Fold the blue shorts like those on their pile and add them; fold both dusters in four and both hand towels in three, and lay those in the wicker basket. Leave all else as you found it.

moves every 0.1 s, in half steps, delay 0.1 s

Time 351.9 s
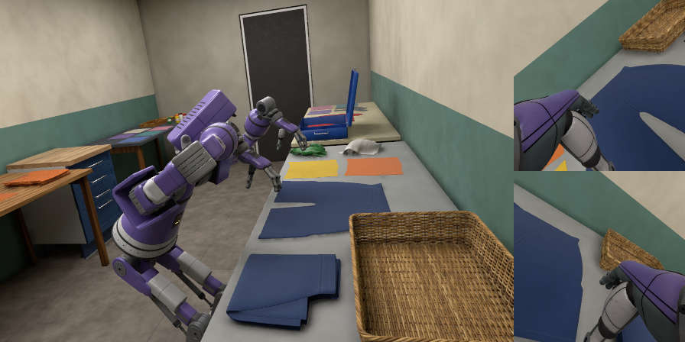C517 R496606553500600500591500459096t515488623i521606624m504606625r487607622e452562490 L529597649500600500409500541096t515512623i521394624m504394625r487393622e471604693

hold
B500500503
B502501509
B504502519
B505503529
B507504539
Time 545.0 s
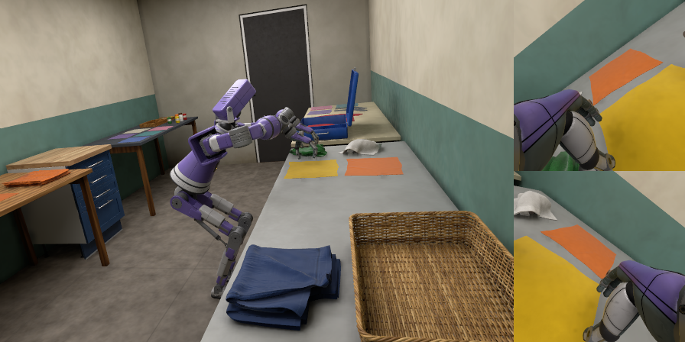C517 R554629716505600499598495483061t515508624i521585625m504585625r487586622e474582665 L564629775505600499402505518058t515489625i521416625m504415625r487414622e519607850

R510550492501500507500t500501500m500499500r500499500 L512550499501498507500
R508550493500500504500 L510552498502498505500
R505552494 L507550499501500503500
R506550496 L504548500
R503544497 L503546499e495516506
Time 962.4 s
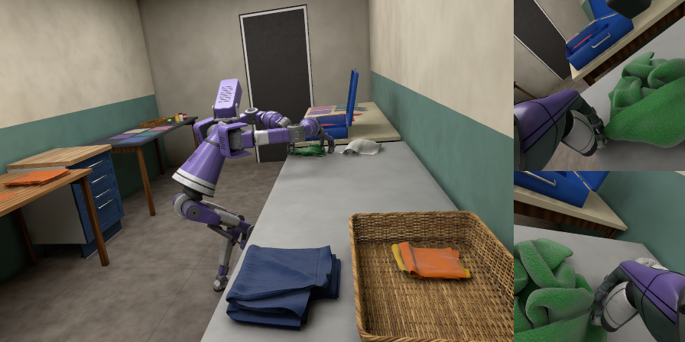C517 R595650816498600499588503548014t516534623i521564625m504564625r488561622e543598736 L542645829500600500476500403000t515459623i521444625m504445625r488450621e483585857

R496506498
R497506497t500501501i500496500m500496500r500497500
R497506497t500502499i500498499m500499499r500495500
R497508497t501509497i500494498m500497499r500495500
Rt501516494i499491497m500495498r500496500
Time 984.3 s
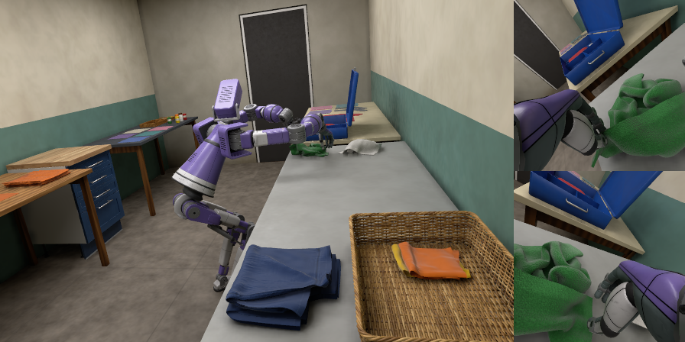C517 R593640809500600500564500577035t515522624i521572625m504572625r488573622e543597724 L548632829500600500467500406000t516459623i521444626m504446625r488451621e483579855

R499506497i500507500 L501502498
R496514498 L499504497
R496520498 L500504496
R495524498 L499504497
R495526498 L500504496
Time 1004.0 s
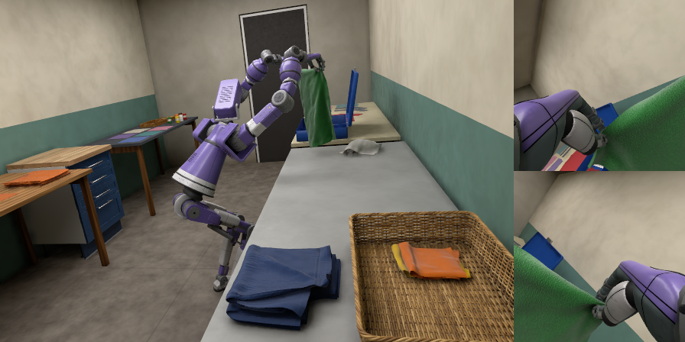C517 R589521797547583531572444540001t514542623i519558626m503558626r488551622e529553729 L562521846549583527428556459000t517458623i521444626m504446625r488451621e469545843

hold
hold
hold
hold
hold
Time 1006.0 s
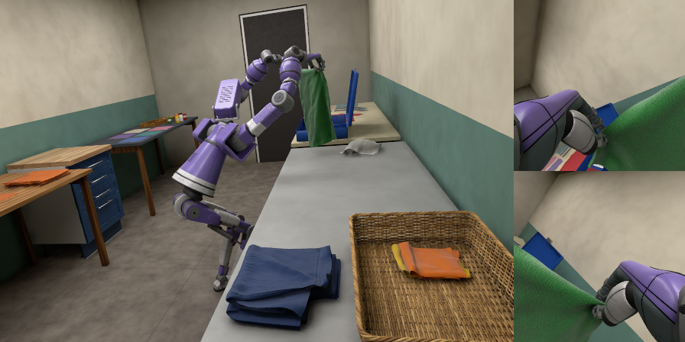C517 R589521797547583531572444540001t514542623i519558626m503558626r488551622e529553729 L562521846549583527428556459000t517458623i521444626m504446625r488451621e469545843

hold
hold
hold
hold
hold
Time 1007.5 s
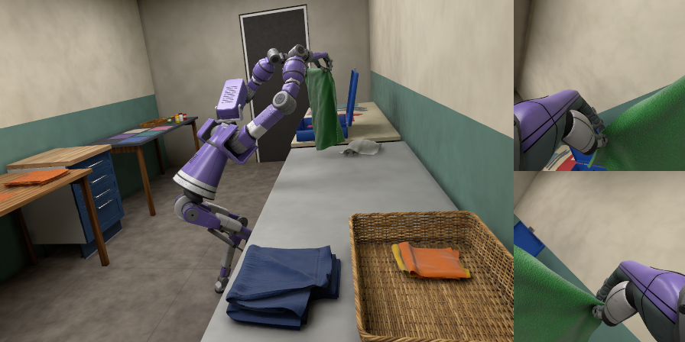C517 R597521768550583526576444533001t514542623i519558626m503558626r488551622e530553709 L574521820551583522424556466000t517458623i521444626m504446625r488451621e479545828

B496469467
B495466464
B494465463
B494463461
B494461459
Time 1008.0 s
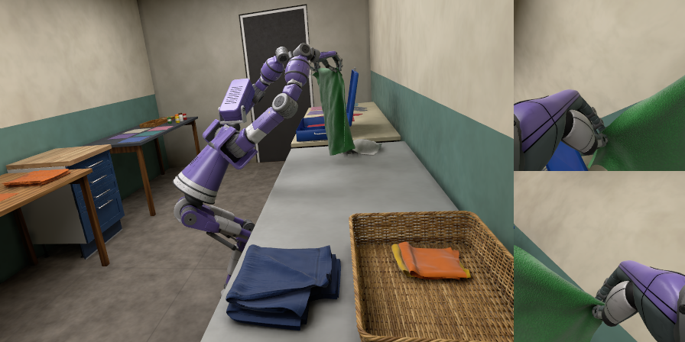C517 R602521729553583520580444523001t514542623i519558626m503558626r488551622e528553680 L586521783554583515421556476000t517458623i521444626m504446625r488451621e493545804

B494460458
B494460457
B494460457
B493460457
B493460458
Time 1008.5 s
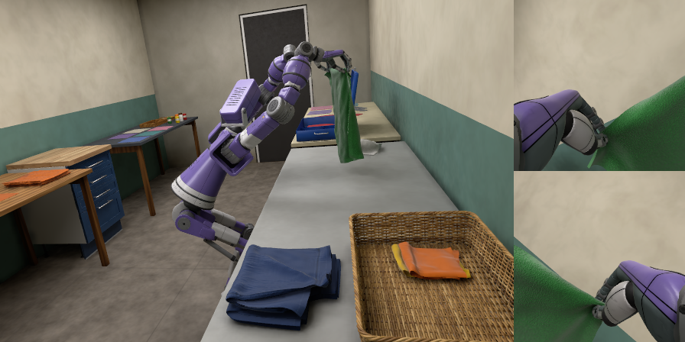C517 R601521681555583511582444510001t514542623i519558626m503558626r488551622e521553644 L594521737556583507418556489000t517458623i521444626m504447625r488451621e505545773

B494461459
B494461459
B494463460
B494463461
B495466464
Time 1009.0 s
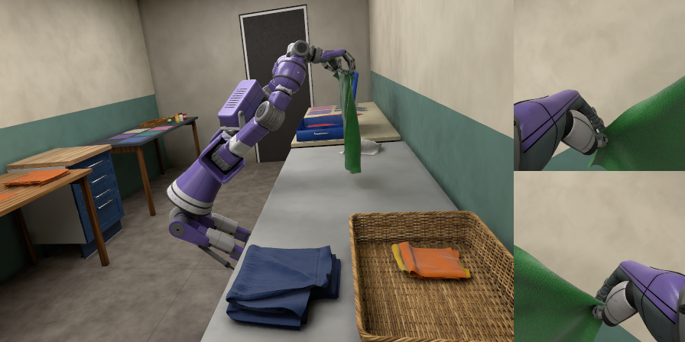C517 R593521635556583503583444498001t514542623i519558626m503558626r488551622e508553611 L595521692556583499417556501000t517458623i521444626m504447625r488451621e512545740

B496468466
B496470468
B496472471
B496475473
B497478476
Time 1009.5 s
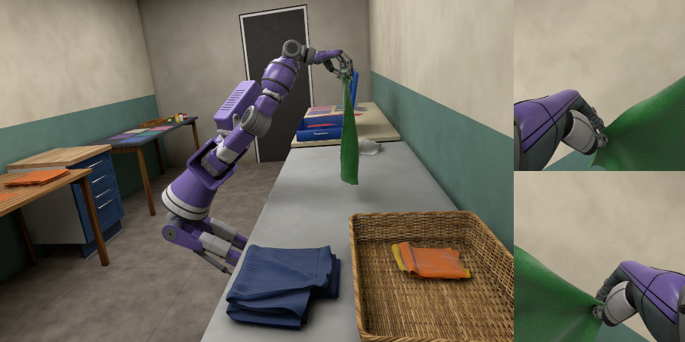C517 R582521600556583497582444488001t514542623i519558626m503558626r488551622e495553585 L590521656555583492418556511000t517458623i521444626m504447625r488451621e514545713

B497481480
B498484484
B498487487
B499491490
B499494493
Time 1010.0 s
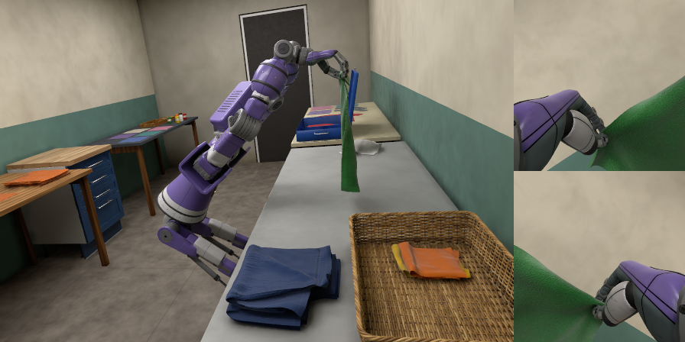C517 R575521582556583493581444483001t513542623i519558626m503558626r488551622e485553571 L586521637555583488419556516000t517458623i521444626m504447625r488451621e514545697

hold
hold
hold
hold
hold
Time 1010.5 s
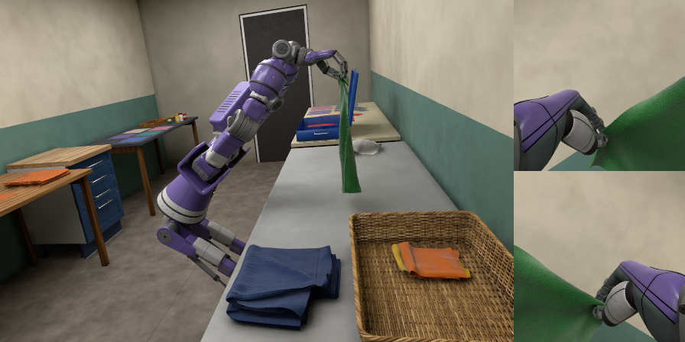C517 R574521580556583492581444482001t513542623i519558626m503558626r488551622e484553569 L586521635555583488419556517000t517458623i521444626m504447625r488451621e514545695

hold
hold
hold
hold
hold
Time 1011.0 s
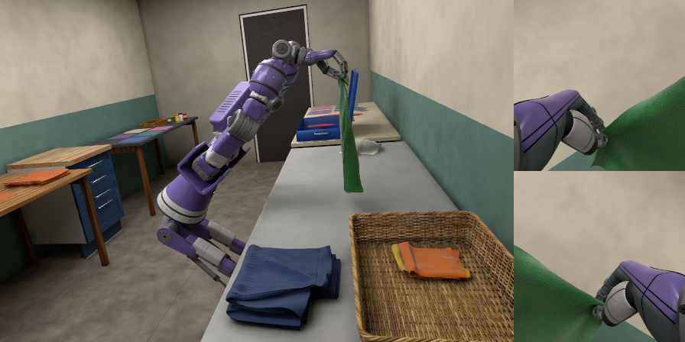C517 R574521580556583492581444482001t513542623i519558626m503558626r488551622e484553569 L586521635555583488419556517000t517458623i521444626m504447625r488451621e514545695

hold
hold
hold
hold
hold
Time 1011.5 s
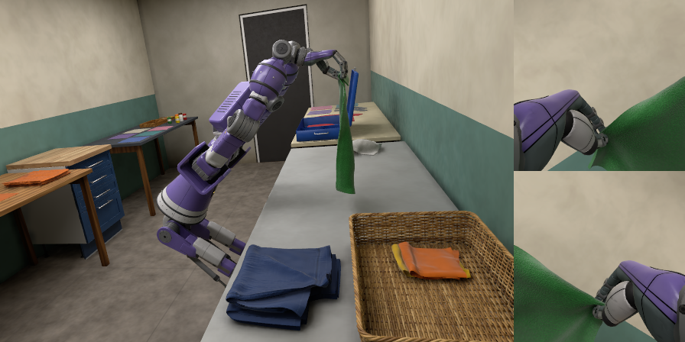C517 R574521580556583492581444482001t513542623i519558626m503558626r488551622e484553569 L586521635555583488419556517000t517458623i521444626m504447625r488451621e514545695

hold
hold
hold
hold
hold
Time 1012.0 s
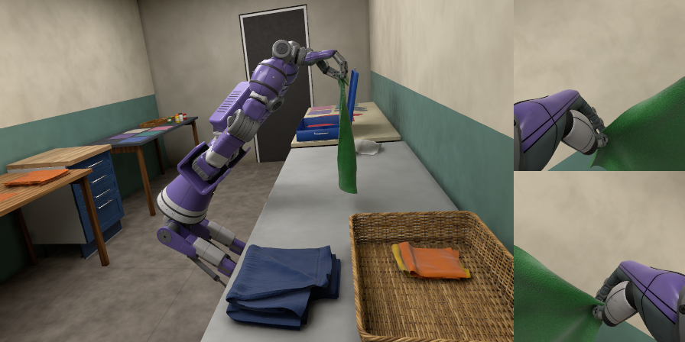C517 R574521580556583492581444482001t513542623i519558626m503558626r488551622e484553569 L586521635555583488419556517000t517458623i521444626m504447625r488451621e514545695

hold
hold
hold
hold
hold
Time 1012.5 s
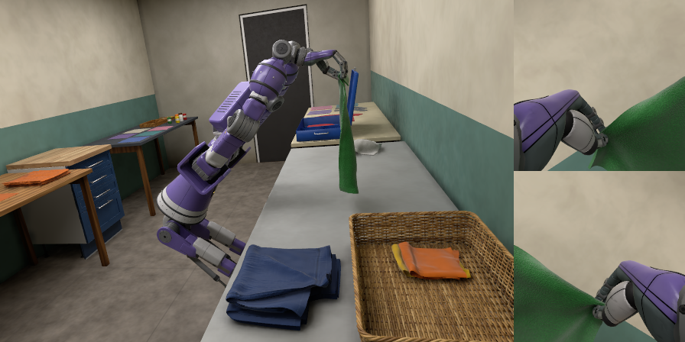C517 R574521580556583492581444482001t513542623i519558626m503558626r488551622e484553569 L586521635555583488419556517000t517458623i521444626m504447625r488451621e514545695

hold
hold
hold
hold
hold
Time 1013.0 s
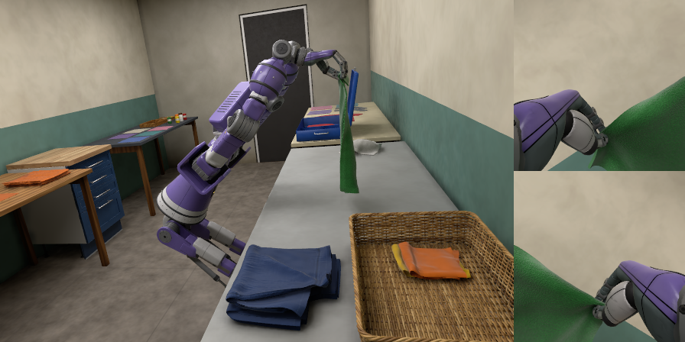C517 R574521580556583492581444482001t513542623i519558626m503558626r488551622e484553569 L586521635555583488419556517000t517458623i521444626m504447625r488451621e514545695

hold
hold
hold
hold
hold
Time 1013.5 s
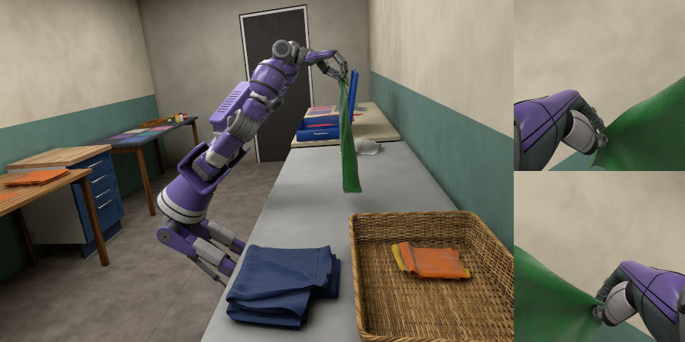C517 R574521580556583492581444482001t513542623i519558626m503558626r488551622e484553569 L586521635555583488419556517000t517458623i521444626m504447625r488451621e514545695

hold
hold
hold
hold
hold
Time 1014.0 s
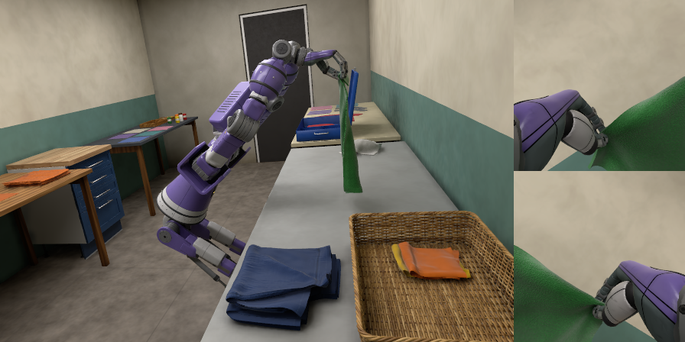C517 R574521580556583492581444482001t513542623i519558626m503558626r488551622e484553569 L586521635555583488419556517000t517458623i521444626m504447625r488451621e514545695

hold
hold
hold
hold
hold
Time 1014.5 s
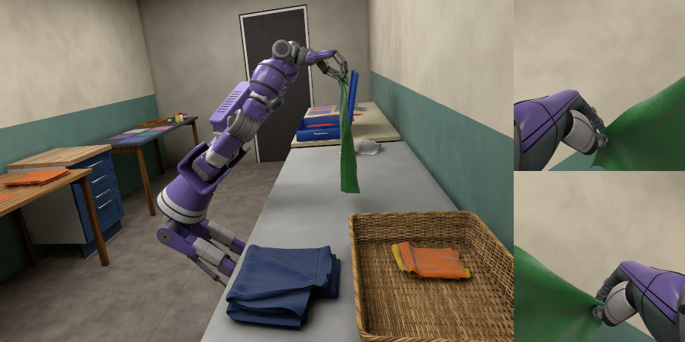C517 R574521580556583492581444482001t513542623i519558626m503558626r488551622e484553569 L586521635555583488419556517000t517458623i521444626m504447625r488451621e514545695

hold
hold
hold
hold
hold
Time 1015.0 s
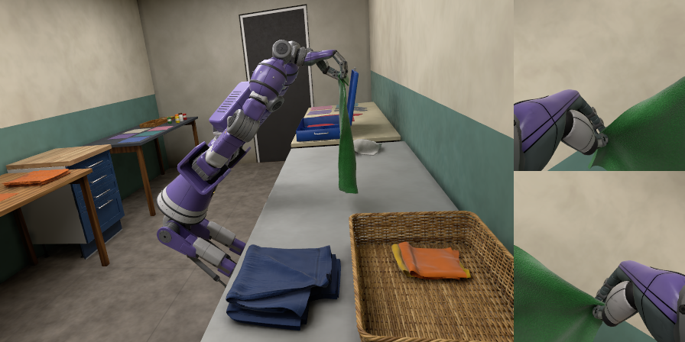C517 R574521580556583492581444482001t513542623i519558626m503558626r488551622e484553569 L586521635555583488419556517000t517458623i521444626m504447625r488451621e514545695

hold
hold
hold
hold
hold
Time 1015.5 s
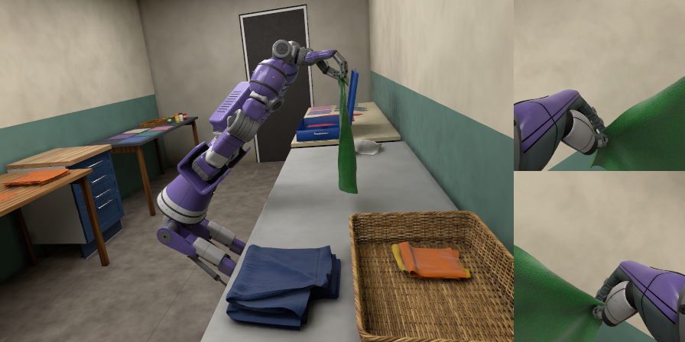C517 R574521580556583492581444482001t513542623i519558626m503558626r488551622e484553569 L586521635555583488419556517000t517458623i521444626m504447625r488451621e514545695

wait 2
B501500500
B509500500
B524499501
B540498501
B550498501
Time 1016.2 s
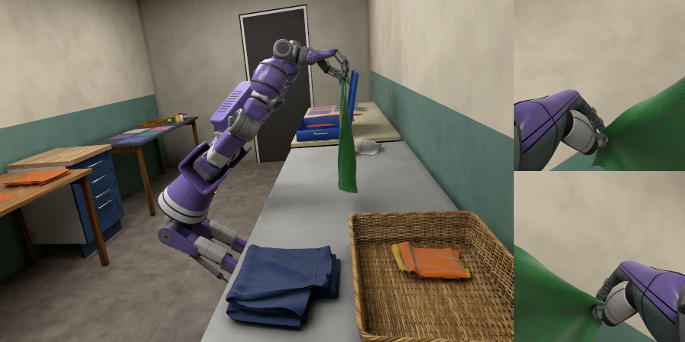C517 R576520580556582492581443482001t513542623i519558626m503558626r488551622e488553568 L588520635555582488419557517000t517458623i521444626m504447625r488451621e518545694

B551498501
B542498501
B527499500
hold
hold
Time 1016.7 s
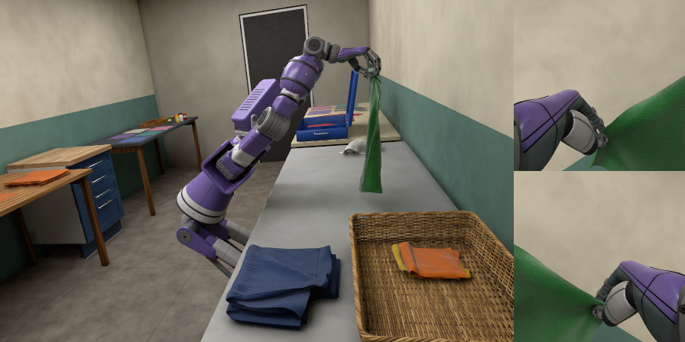C517 R601522574555583493581444483001t513542623i519558626m503558626r488551622e510553563 L613521629554583488419556517000t517458623i521444626m504447625r488451621e540545689

hold
hold
hold
hold
hold
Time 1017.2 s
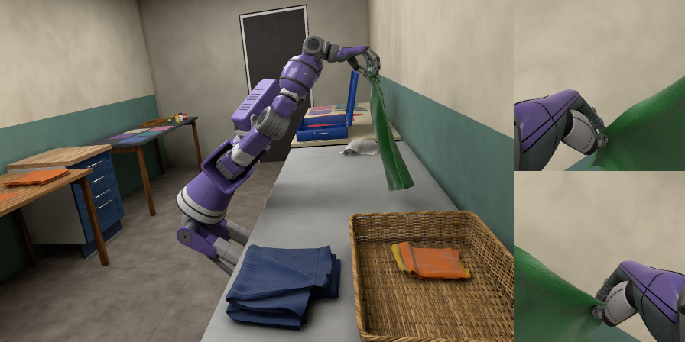C517 R600521574556583493581444483001t513542623i519558626m503558626r488551622e510553563 L611521629555583488419556517000t517458623i521444626m504447625r488451621e539545689

hold
hold
hold
hold
hold
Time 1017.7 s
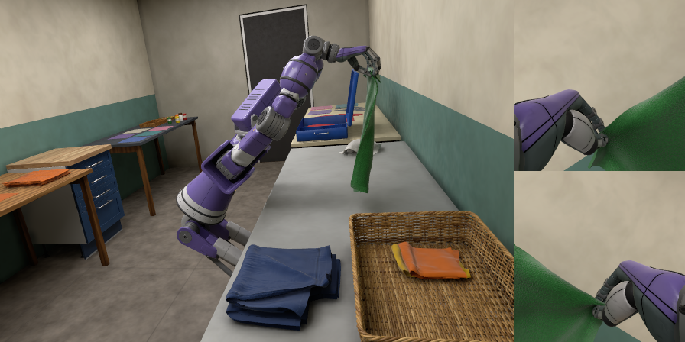C517 R600521574556583493581444483001t513542623i519558626m503558626r488551622e510553563 L612521629555583488419556517000t517458623i521444626m504447625r488451621e539545689

R500500500
hold
hold
R504502500 L504502500
R513502500 L513504500
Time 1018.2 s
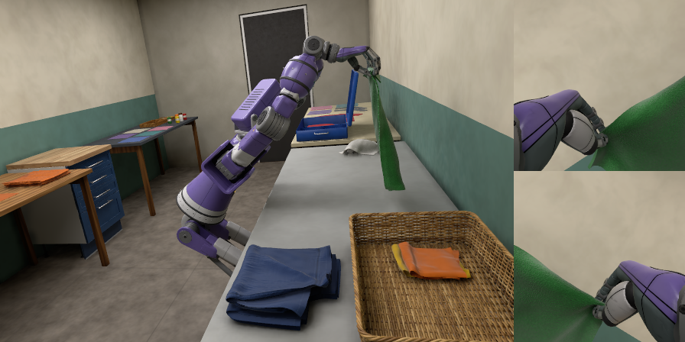C517 R600521574556583493581444483001t513542623i519558626m503558626r488551622e510553563 L612521629555583488419556517000t517458623i521444626m504447625r488451621e540546689

R526506501 L524506500
R535508501 L535508501
R544514500499500497500 L543514502499500497500
R547516502 L546518501
R545522503 L545520503
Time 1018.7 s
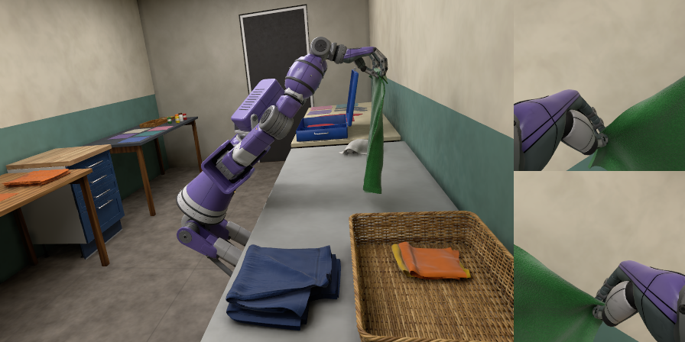C517 R607523574556582493581444483001t513542623i519558626m503558626r488551622e513553567 L618523629555583488419556517000t517458623i521444626m504447625r488451621e540547686

R540524503499500497500 L539522502501500498500
R532524502 L534526502
R528526502499500497500 L528526502500498496500
R522528501 L521528503
R514528502499500497500 L514530502
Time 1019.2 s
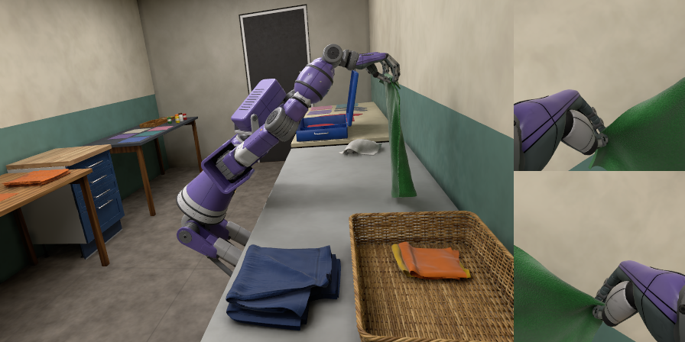C517 R618530575558581492580442483001t513542623i519558626m503558626r488551622e518557569 L629530630557581488420558516000t517458623i521444626m504447625r488451621e544552685

R505530502 L506532501
R500532500500500500500 L499532502
R491538500 L490536502
R486538502501500503500 L485538504501500503500e515514540
R480538504 L482538505
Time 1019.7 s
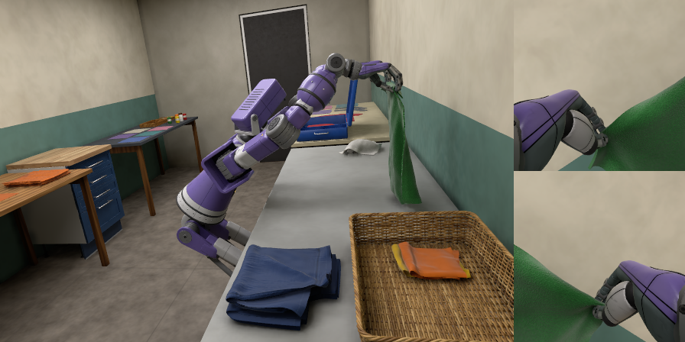C517 R618538575558581491579441484001t514542623i519558626m503558626r488551622e518562563 L629537630558581488421559516000t517458623i521444626m504447625r488451621e549557692

R476532504500500504500 L478532505500500504500
R472530505502500505500 L473530505502500505500
R471524506502500505500 L469524506502500505500
R466522507502500505500 L466522507501500507500
R464520508502500505500 L465520510
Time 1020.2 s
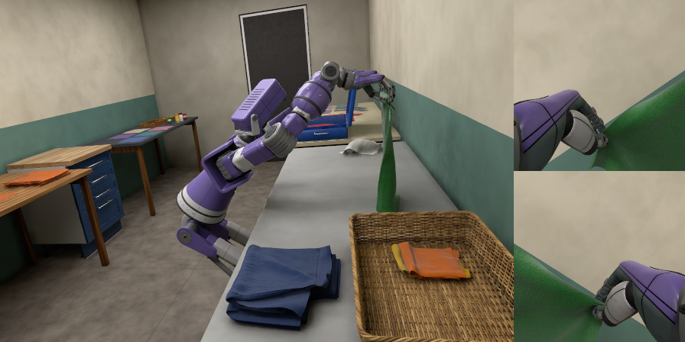C517 R612546577555583492581444483001t513542623i519558626m503558626r488551622e514567556 L623546632555583489419556517000t517458623i521444626m504447625r488451621e551560700

R463520509502500505500 L463522509502500505500
R463522509501500507500 L464524508502500505500
R465524508 L466524507501500507500
R467524505500500504500 L466524507
R469526506502500505500 L468526507500500504500
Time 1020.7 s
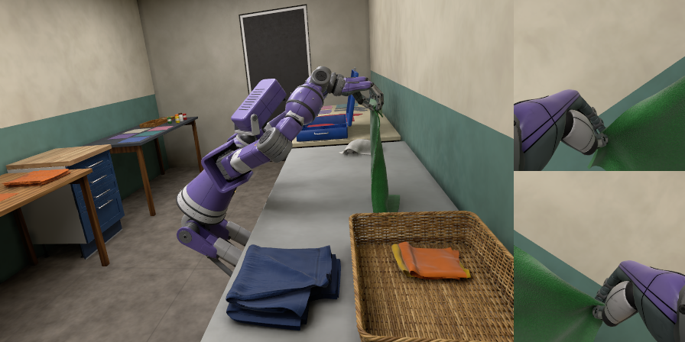C517 R602552579552585493584448483002t514541623i519558626m503558626r488551622e509570550 L613552634551585490416552517000t517458623i521444626m504447625r488451621e552562707

R468524507502498505500 L470526508502500505500e500502520
R468526507500500504500 L469526506502502505500e498500519
R469526506500500504500 L469526506500500504500
R471528506502500505500 L471528506502500505500
R473526505502500505500 L473526505502500505500
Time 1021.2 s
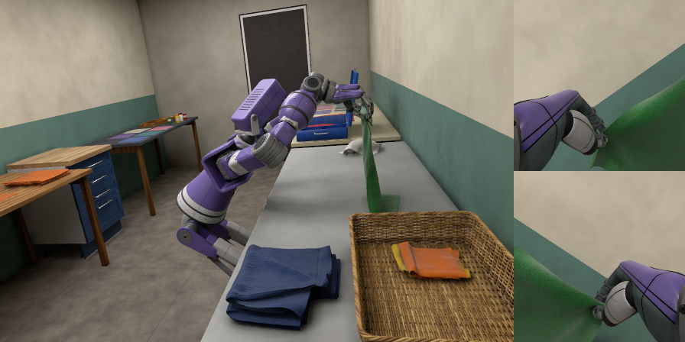C517 R594559580549587494585451482002t514541623i519558626m503558626r488551622e504573545 L605559635548587490414549517000t517458623i521444626m504447625r488451621e553564712

R478522505500500504500 L476522504500500504500
R480518504500500504500 L480520504
R486512502 L488514503501500503500
R492508503 L493508501
hold
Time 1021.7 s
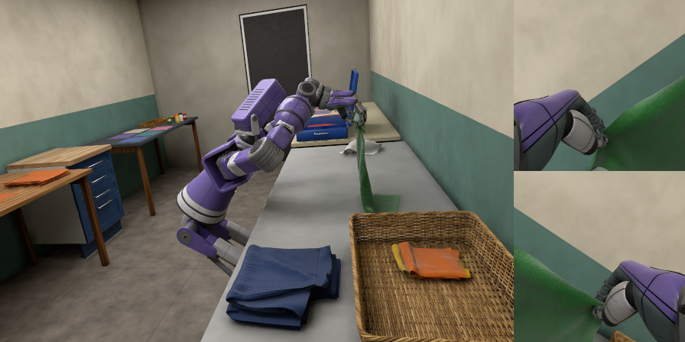C517 R588565582546589494587454482002t514541623i519558626m503558626r488551622e501575543 L599565637545589491413546518000t517458623i521444626m504447625r488451621e553566714

hold
L499500502
R500500500
hold
hold
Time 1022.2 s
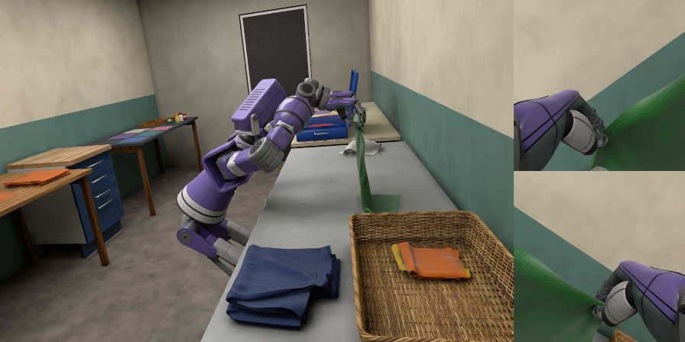C517 R587565582545589494587454482002t514541623i519558626m503558626r488551622e501576542 L599565637545589491413546518000t517458623i521444626m504447625r488451621e553566715

hold
hold
hold
hold
hold
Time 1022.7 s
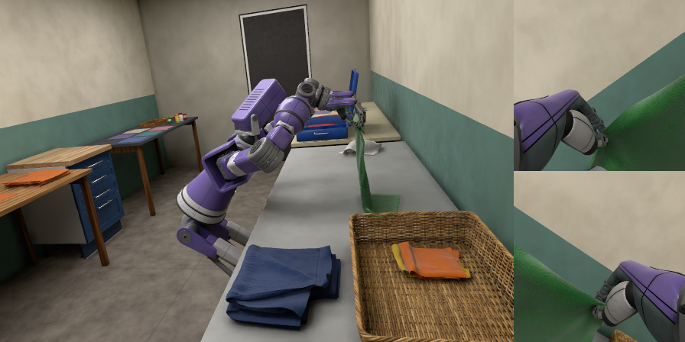C517 R587565582545589494587454482002t514541623i519558626m503558626r488551622e501576542 L599565637545589491413546518000t517458623i521444626m504447625r488451621e553566715

hold
hold
hold
hold
hold
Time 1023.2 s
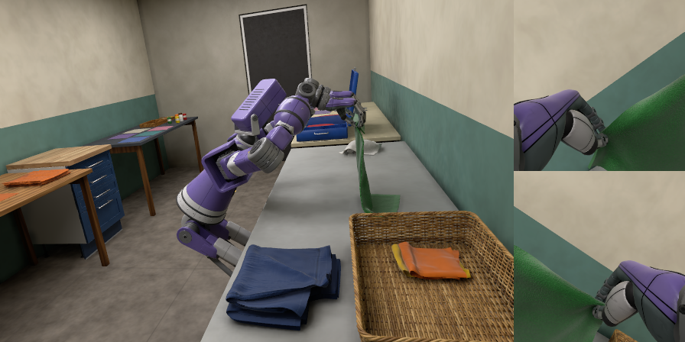C517 R587565582545589494587454482002t514541623i519558626m503558626r488551622e501576542 L599565637545589491413546518000t517458623i521444626m504447625r488451621e553566715

hold
hold
hold
hold
hold
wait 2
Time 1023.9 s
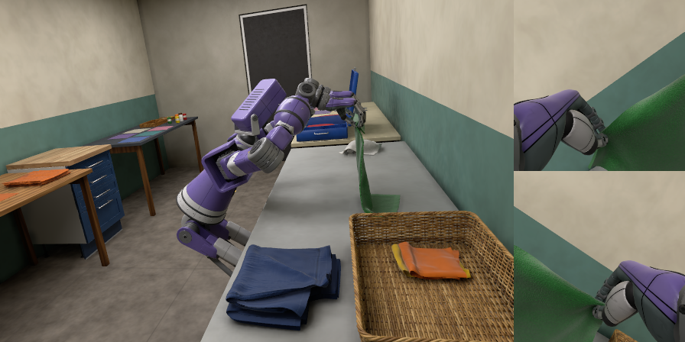C517 R587565582545589494587454482002t514541623i519558626m503558626r488551622e501576542 L599565637545589491413546518000t517458623i521444626m504447625r488451621e553566715

hold
R496502500 L497502501
R493506501 L493506501499500502500
R486512502501500503500 L488512503
R480518504 L480518504501500503500
R473526505500500504500 L473526505501500503500
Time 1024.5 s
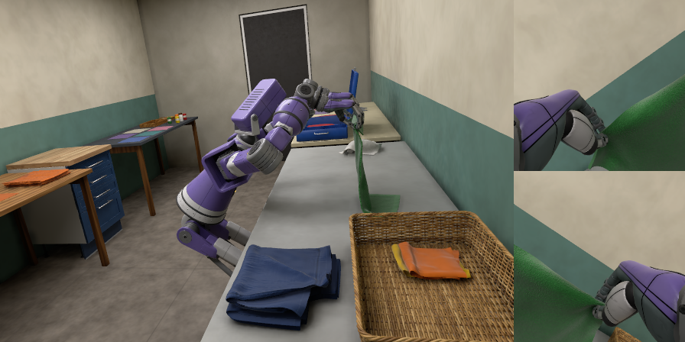C517 R585567582545589495588455482002t514541623i519558626m503558626r488551622e500576542 L597567637544589491412545518000t517458623i521444626m504447625r488451621e553566715

R466530507500500504500 L466530507500500504500
R464532508502500505500 L463534509502500505500
R464534508502500505500 L463534509502500505500
R464536508 L464534508502500505500e499504511
R464534508500500504500 L464534508502500505500e498500510
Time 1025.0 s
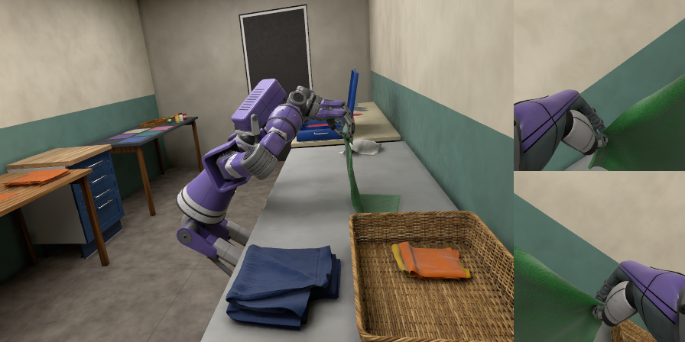C517 R576576584541591495589458482002t514541623i519558626m503558626r488551622e495579538 L587576639541591492411542518000t517458623i521444626m504447625r488451621e554569718

R464532508502500505500 L464532508502500505500
R464530506502500505500 L465532508500500504500
R471528506500500504500 L471528506500500504500
R475522506500500504500 L476522504500500504500
R483514503 L485514504
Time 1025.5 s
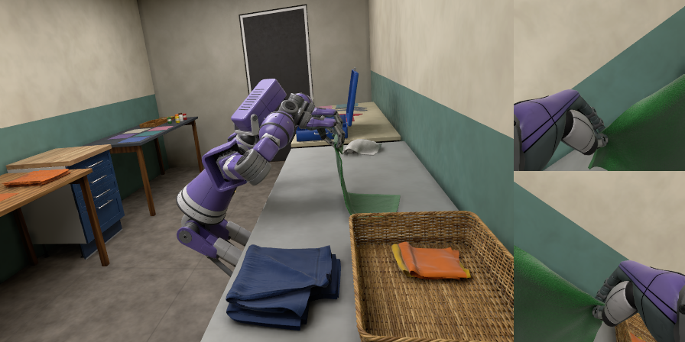C517 R567584586538592496590462481002t514541623i519558626m503558626r488551622e489582535 L579584641538592492410538518000t517458623i521444626m504447625r488451621e554571720

R491508500 L490508502
R497504501 L496504500
hold
hold
L500500500
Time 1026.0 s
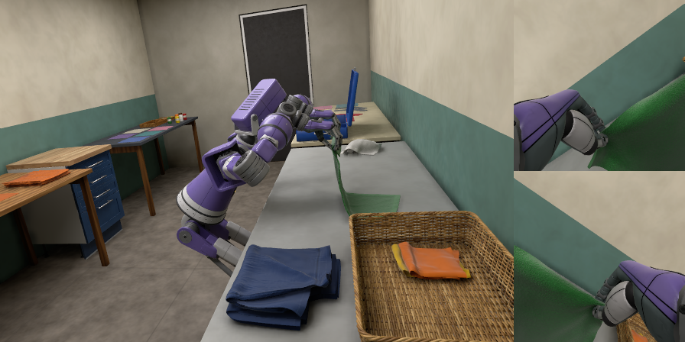C517 R566585586537593496591463481002t514541623i519558626m503558626r488551622e488583535 L577585641537593492409538518000t517458623i521444626m504447625r488451621e554571720

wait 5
R502500501 L503500499 B499500500
R504500500 L504500500 B497500500
R505500498 L507500499 B496500500
R507500499 L507500499 B496500500
R510500498 L510500498 B495500500
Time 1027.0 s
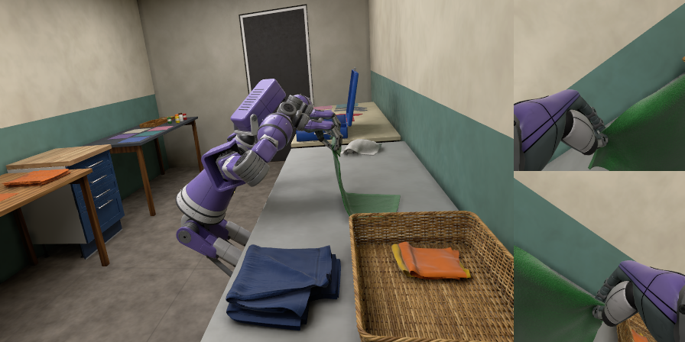C517 R565585586537593496591463481002t514541623i519558626m503558626r488551622e487583535 L577585641537593492409538518000t517458623i521444626m504447625r488451621e553572721

R514500498 L514500498 B494500500
R514500498 L514500498 B493499500
R514500498 L514500498 B492499500
R518500495 L517500497 B491499500
R520500496 L521498497 B489500500
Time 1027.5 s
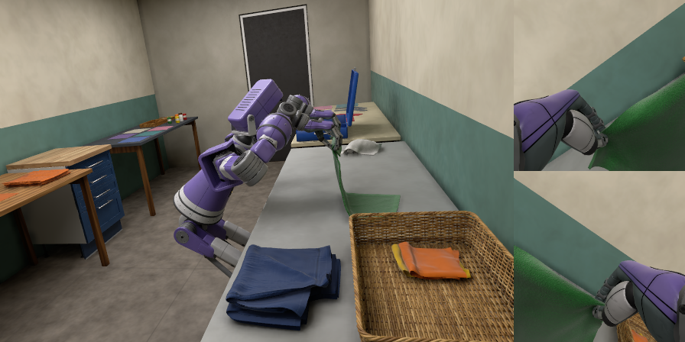C517 R566585586537593496591463481002t514541623i519558626m503558626r488551622e486583536 L577586641537593492409537518000t517458623i521444626m504447625r488451621e550572721

R521500497 L521498497 B489500500
R521500497 L521500497 B488500500
R526500496 L526500496 B488499500
R527500495 L527500495 B487499500
R527498495 L527500495 B486499500
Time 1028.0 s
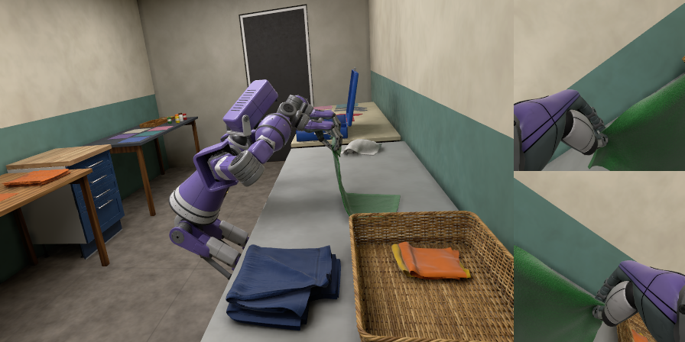C517 R566586586537593496591463481002t514541623i519558626m503558626r488551622e483584538 L577585641537593492409537518000t517458623i521444626m504447625r488451621e545574721

R528500495e509496504 L528500495 B485500500
R528500495 L528500495 B485500501
R531498494 L530500496e499496497 B484499501
R533500495 L533500495e499496497 B484499500
R532500493 L534498493 B483499500
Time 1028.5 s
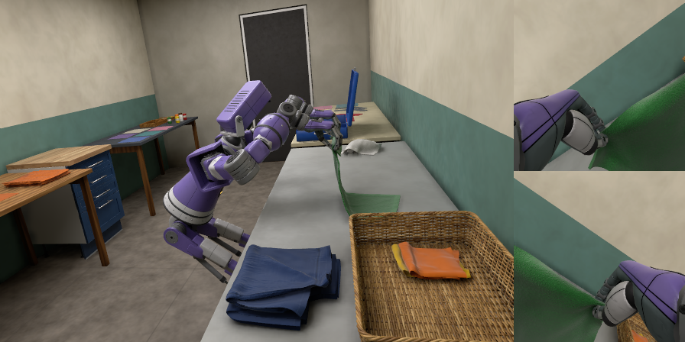C517 R566585586537593496591463482002t514541623i519558626m503558626r488551622e480583541 L577586642536593492409537518000t517458623i521444626m504447625r488451621e538574722

R533500495 L531500494 B483499500
R536500494 L535500496 B483499500
R534500493 L534500493 B483500500
R534500493 L536500492 B482500500
R533500495 L534500493 B482499500
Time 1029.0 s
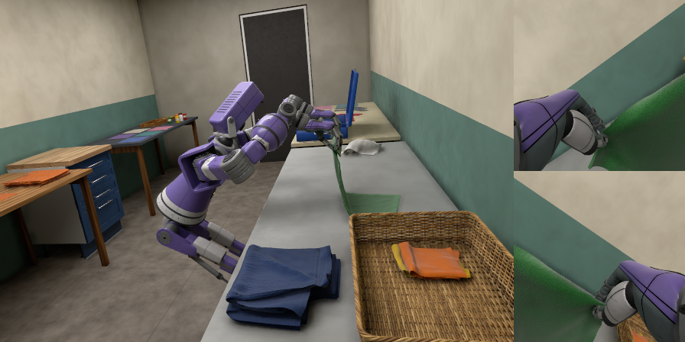C517 R566585586537593496591463482002t514541623i519558626m503558626r488551622e476583545 L577586641536593492409537518000t517458623i521444626m504447625r488451621e530575721

R534500493 L536500494 B482499500
R536500492 L534500493 B482499500
R536500494 L535500496 B482499500
R535500496 L535500496 B482499500
R532498493 L532498493 B483499500
